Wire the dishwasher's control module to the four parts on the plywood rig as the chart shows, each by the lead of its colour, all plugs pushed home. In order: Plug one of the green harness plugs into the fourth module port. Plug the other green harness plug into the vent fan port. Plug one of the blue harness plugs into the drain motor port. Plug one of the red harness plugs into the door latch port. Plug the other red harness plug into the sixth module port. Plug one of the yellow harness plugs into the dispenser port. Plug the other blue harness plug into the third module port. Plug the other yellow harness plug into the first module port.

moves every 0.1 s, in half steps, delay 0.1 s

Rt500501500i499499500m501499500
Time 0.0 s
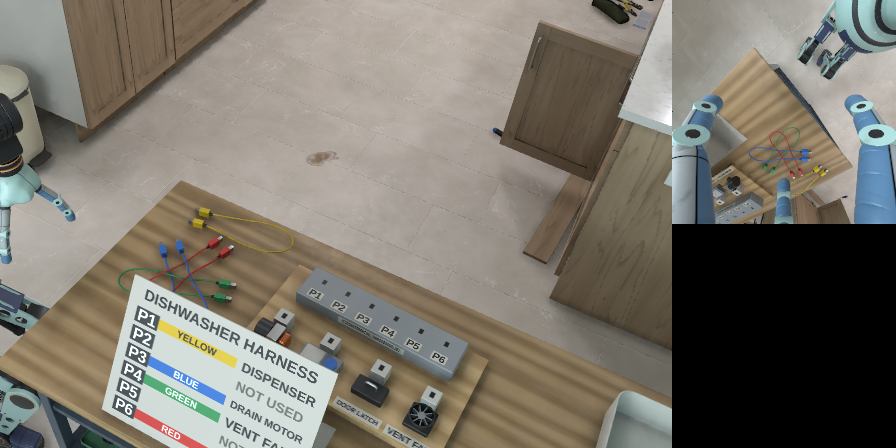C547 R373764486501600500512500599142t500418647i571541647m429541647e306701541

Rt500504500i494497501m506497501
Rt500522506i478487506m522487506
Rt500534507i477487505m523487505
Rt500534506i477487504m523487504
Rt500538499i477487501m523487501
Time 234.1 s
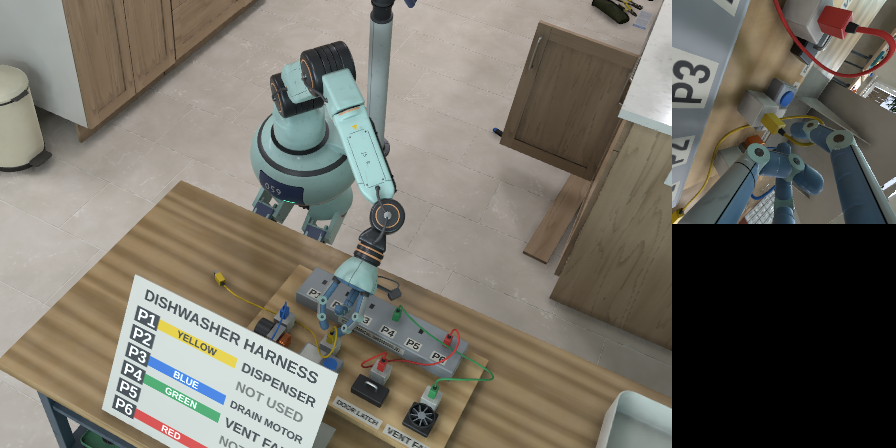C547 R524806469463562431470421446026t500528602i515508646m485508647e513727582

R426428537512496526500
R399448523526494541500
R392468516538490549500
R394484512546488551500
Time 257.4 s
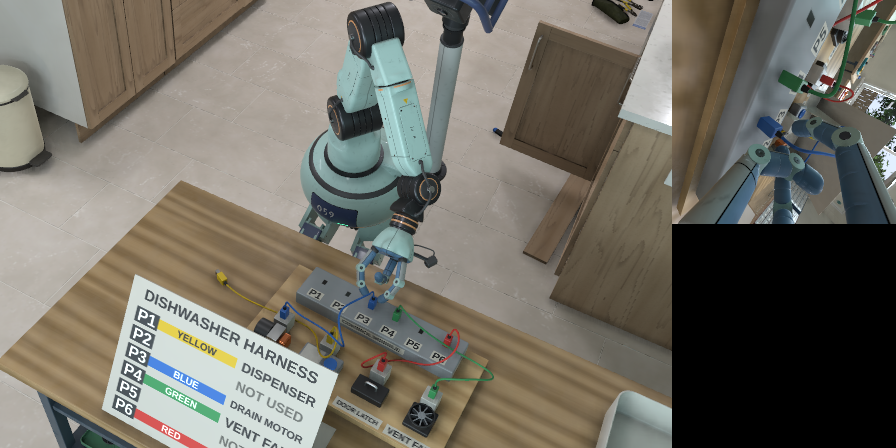C547 R546808491467559426465420452030t500528601i519508645m482508645e537708588

Rt500500501m502500501
hold
hold
R503470524496498498500
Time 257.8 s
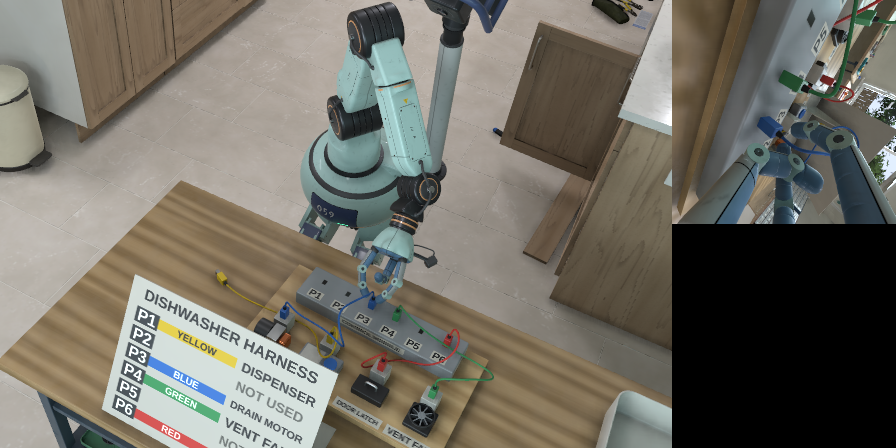C547 R546808491467559426465420452026t500529602i515509647m485509647e537708588

R498444546493494497500
R459450547501498513500
R418472528511504533500
R406490512526506550500
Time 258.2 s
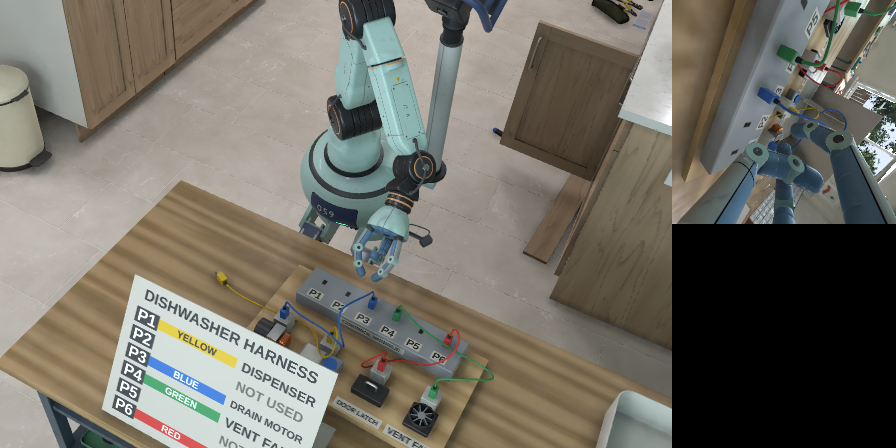C547 R540799499464556425471417452026t500529602i515509647m485508647e532704599

R411498504539504558500
R419500503548502557500
R424500503554502556500
R426502502562502551500
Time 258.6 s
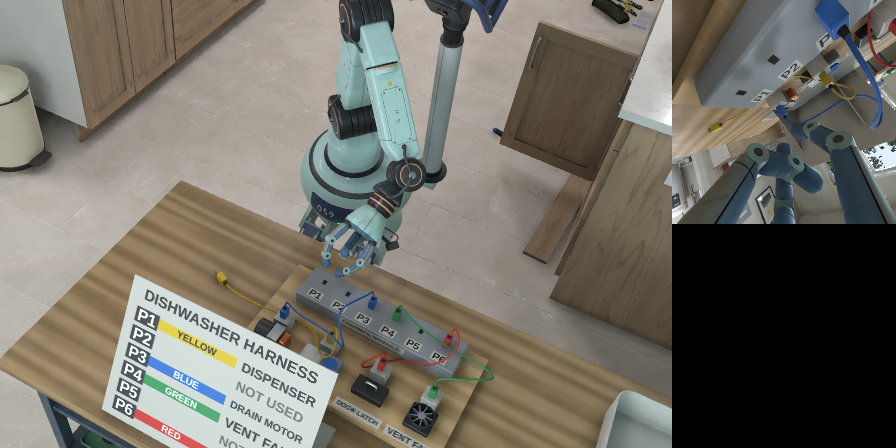C547 R521798501440556443502430429026t500528602i515509647m485508647e531705597

R431502499567502543500
R431500499572502535500
R432502500574504527500
R431504499574504517500
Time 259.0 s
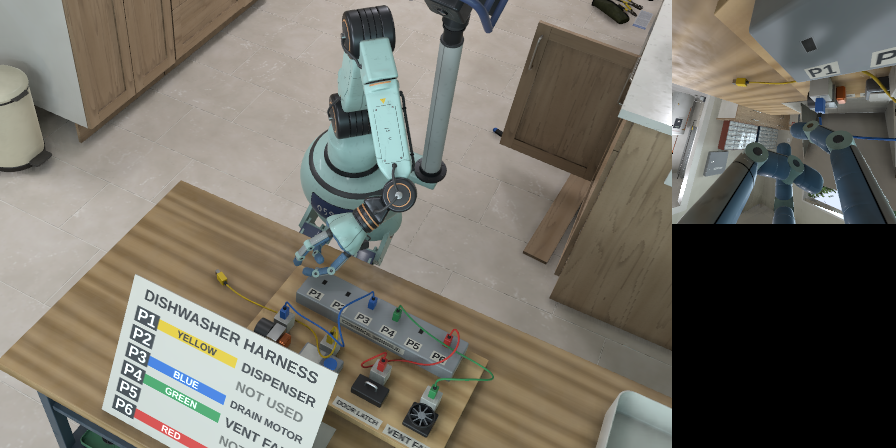C547 R505798502423558472517476404026t500529602i515509647m485509647e533709587

R431504499575504507500
R429506500576504497500
R426508499574504486500
R423514498572502476500
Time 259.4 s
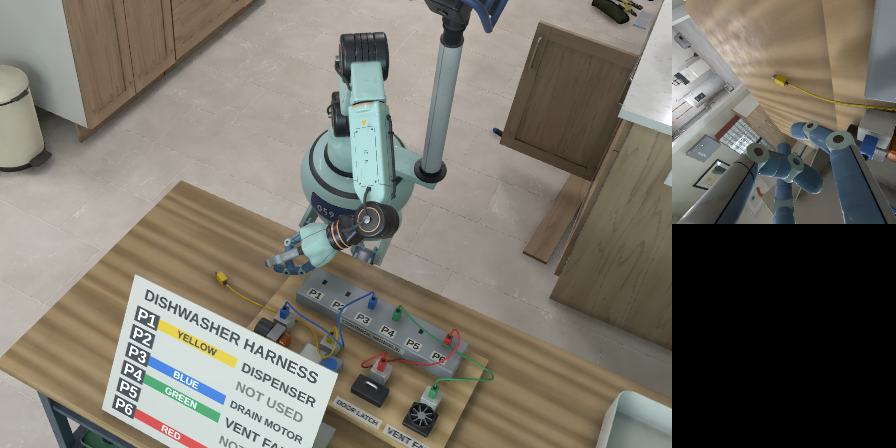C547 R490800503422562508515531406026t500528602i515509647m485509647e531716574

R422524500569500466500
R427540501563498461500
R436556503556496458500
R448568504545496462500
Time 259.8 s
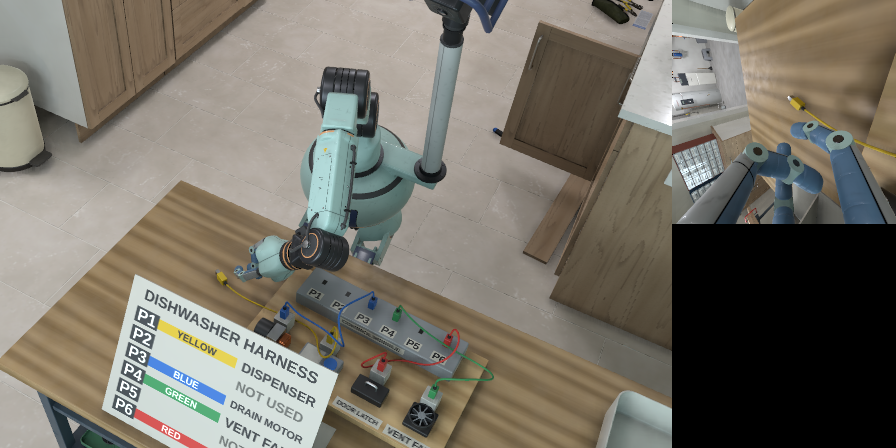C547 R474806504440568541529567431026t500528602i515509647m485509647e522729560

R462574507535496469500
R478566507522498482500
R490552506511500495500
R498530504504500500500
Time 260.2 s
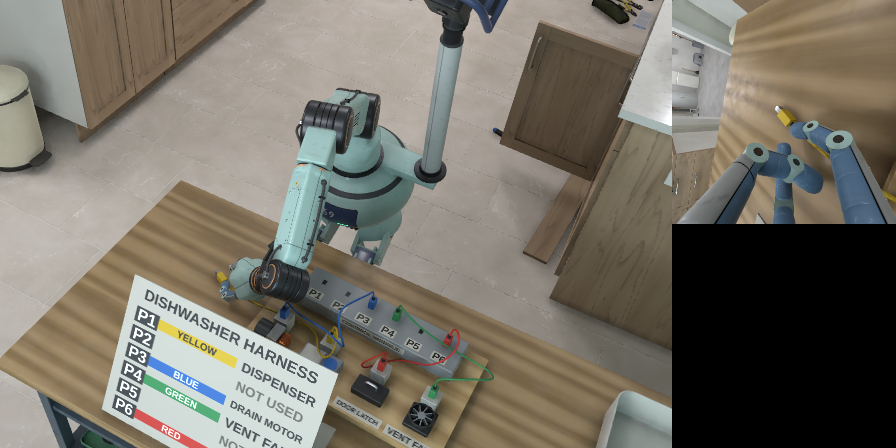C547 R467821506452568556544573448026t500529602i515509647m485509647e514744550

hold
hold
hold
hold
hold
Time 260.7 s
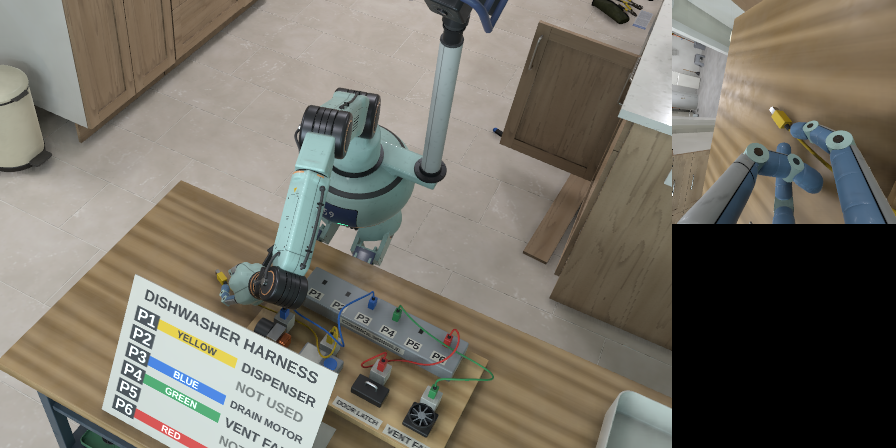C547 R467823506452567556544574449026t500528602i515509647m485509647e514746548

hold
R494504506500504500500
R489508512500508500500
R487510513500510500500
R489512512500508500500
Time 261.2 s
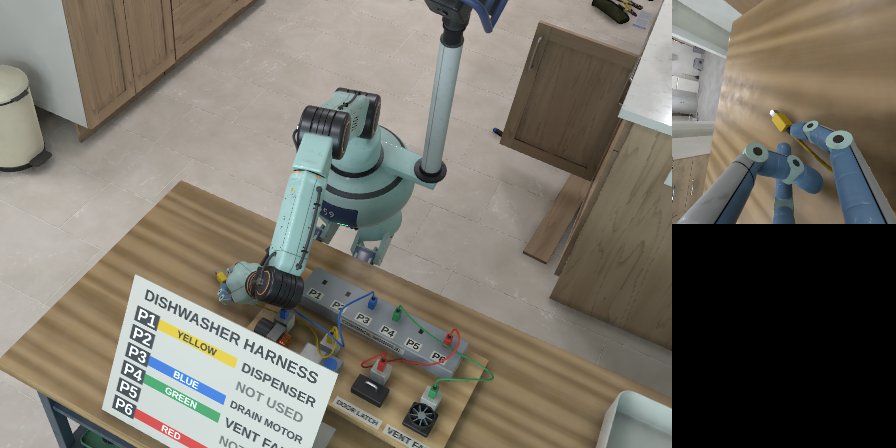C547 R466825508454567558542574447026t500528602i515509647m485509647e513747549

R493512507500506500500
R496512505
R498512501
R500508500
